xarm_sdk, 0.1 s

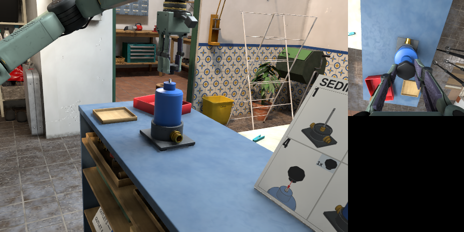R 691 -291 232, 0 0 -100, -100 9 0, 39. Base. Camera 77 -919 371, 68 66 -32, 71 -70 7
arm.set_servo_cartesian([691.3, -290.9, 232.2, -179.9, 0.2, -95.1])
arm.set_gripper_position(278)
base.move(0.0, 0.0, 0.0)

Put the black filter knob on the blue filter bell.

arm.set_servo_cartesian([691.3, -290.9, 231.2, -180.0, 0.1, -95.3])
arm.set_gripper_position(209)
